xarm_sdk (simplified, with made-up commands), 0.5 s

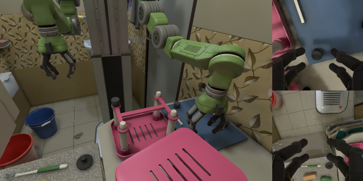R 335 -203 232, 0 0 -100, 0 100 0, 39, tips 18 -28 147, 18 27 146, -18 27 146, -18 -27 146. L 588 308 88, 0 0 -100, 16 99 0, 52, tips 18 34 147, 18 -34 147, -18 -34 147, -18 34 147. Base. Camera 901 2 487, -82 15 -55, 18 98 -1
right.set_servo_cartesian([334.6, -202.8, 232.3, 179.9, 0.2, 180.0])
right.set_gripper_position(266)
right.move_thumb(18.4, -28.0, 146.5)
right.move_index(18.4, 27.5, 146.3)
right.move_middle(-18.4, 27.5, 146.3)
right.move_ring(-18.4, -27.5, 146.3)
left.set_servo_cartesian([587.5, 307.5, 88.0, 179.9, -0.1, 171.0])
left.set_gripper_position(351)
left.move_thumb(18.4, 34.2, 146.6)
left.move_index(18.4, -34.0, 146.6)
left.move_middle(-18.4, -34.4, 147.0)
left.move_ring(-18.4, 34.1, 146.5)
base.move(0.0, 0.0, 0.0)

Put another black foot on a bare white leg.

right.set_servo_cartesian([334.6, -202.9, 232.2, 179.9, 0.2, 180.0])
right.set_gripper_position(269)
right.move_thumb(18.4, -28.2, 146.5)
right.move_index(18.4, 28.2, 146.4)
right.move_middle(-18.4, 28.2, 146.4)
right.move_ring(-18.4, -28.2, 146.4)
left.set_servo_cartesian([587.6, 306.2, 60.2, 179.8, 0.0, 171.0])
left.set_gripper_position(319)
left.move_thumb(18.4, 31.7, 146.6)
left.move_index(18.4, -31.6, 146.6)
left.move_middle(-18.4, -32.2, 147.0)
left.move_ring(-18.4, 31.8, 146.5)
